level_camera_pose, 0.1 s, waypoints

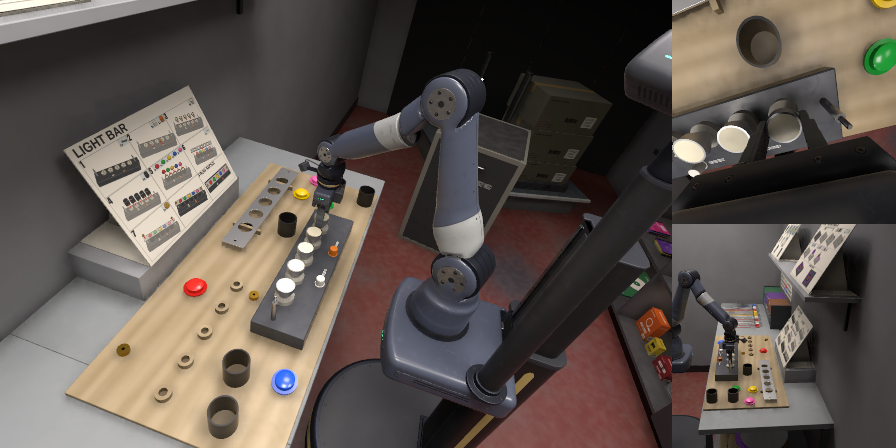R 78 689 854, 0 100 0, 28 0 96, 44. Base. Camera 795, 11 63 77, 99 -17 0
R519672464500600500528500596044 B500500500

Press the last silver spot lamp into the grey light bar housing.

R520675463500600500528500596030
